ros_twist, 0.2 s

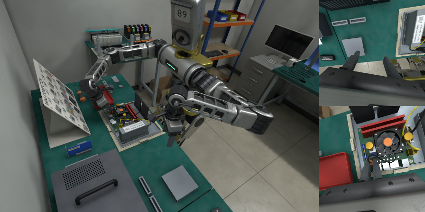R 437 -82 72, -47 -1 -88, -1 100 0, 8. L 339 331 219, 0 0 -100, -34 -94 0, 69. Base. Camera 677 675 777, -47 -60 -64, -84 52 13

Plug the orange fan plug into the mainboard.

right_twist: {linear: {x: -0.010, y: -0.001, z: -0.016}, angular: {x: -0.01, y: 0.10, z: 0.00}}
right_gripper: {position: 0.000}
left_twist: {linear: {x: 0.000, y: 0.000, z: 0.000}, angular: {x: 0.00, y: 0.00, z: 0.00}}
left_gripper: {position: 0.069}
cmd_vel: {linear: {x: 0.000, y: 0.000}, angular: {z: 0.00}}
